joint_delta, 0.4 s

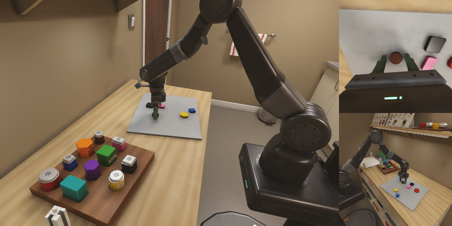R joints 19 54 75 0 51 -34, 576 -247 24, 0 0 -100, 26 -97 0, 53. Torso joints 499. Camera 384 537 497, 13 -86 -50, -98 -20 8

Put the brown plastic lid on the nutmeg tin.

R501500500500500499471
